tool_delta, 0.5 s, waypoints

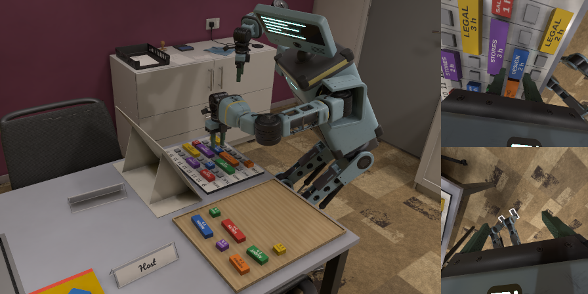R 128 716 2005, 1 100 -1, 16 1 99, 110. L 21 883 1573, 0 100 0, 82 0 57, 37. Base. Camera 945, 2 50 87, 100 -4 0

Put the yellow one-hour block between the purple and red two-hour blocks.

R500500500 L321447490500500500511 B500500500
